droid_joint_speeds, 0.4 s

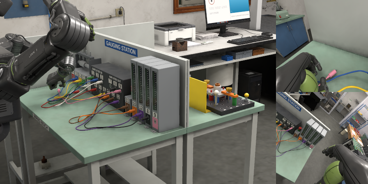R joints 142 50 -78 121 111 -105 75, 302 -165 440, 0 0 -100, 100 0 0, 96, tips 15 -12 123, 21 106 124, 4 106 125, -13 107 122, -28 104 102. L joints 90 52 -120 68 -117 91 -7, 498 574 38, 31 40 -86, 78 -63 -1, 9, tips 17 -29 106, 18 -64 108, 6 -43 74, -10 -40 66, -22 -39 59. Torso joints 380. Base. Camera -261 -1505 710, 50 81 -31, 85 -53 -3

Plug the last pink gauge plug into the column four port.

[0.00, 0.00, 0.00, 0.00, 0.00, 0.00, 0.00, 0.00, 0.000, 0.000, 0.000, 0.000, 0.000, 0.000, 0.000, 0.000, 0.000, 0.000, 0.000, 0.000, 0.000, 0.000, 0.000, -0.03, -0.01, 0.00, -0.08, 0.02, -0.03, -0.02, 0.90, 0.000, 0.000, 0.000, 0.000, 0.000, 0.000, 0.000, 0.000, 0.000, 0.000, 0.000, 0.000, 0.000, 0.000, 0.000, 0.000, 0.000, 0.000, 0.000]
